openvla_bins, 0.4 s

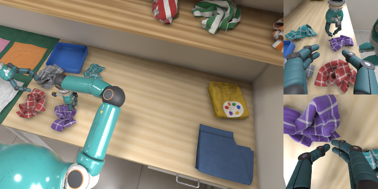R -389 63 1127, -7 52 85, -3 -85 52, 3, tips 0 -10 143, 12 9 146, -12 11 146. L -579 -57 1040, 76 48 44, -21 82 -53, 59, tips 0 38 145, 12 -38 147, -12 -38 147. Base. Camera 1842, 6 -53 -84

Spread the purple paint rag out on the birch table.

120 125 121 128 128 128 63 128 123 129 128 134 128 128 133 128 128 128 128 128 128 128 120 128 128 128 128 128 128 128 128 128 128 128 128
